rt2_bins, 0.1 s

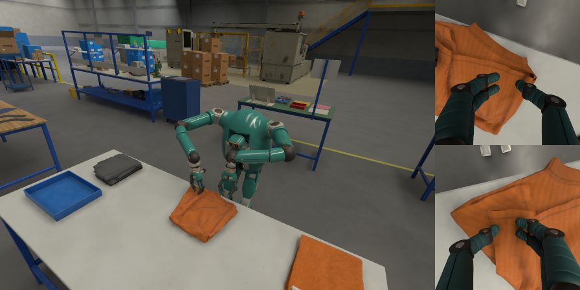R 511 -80 36, 2 12 -99, 16 98 13, 26, tips 0 -22 146, 12 21 147, -12 21 147. L 492 123 103, 10 -1 -100, -27 96 -3, 26, tips 0 22 145, 12 -21 147, -12 -21 147. Base. Camera 1376 554 909, -77 -45 -45, -52 85 5

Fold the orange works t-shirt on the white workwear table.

0 128 128 128 128 128 128 201 128 128 128 128 128 128 128 128 128 128 128 128 128 128 128 202 128 128 128 128 128 128 128 128 128 128 128 128
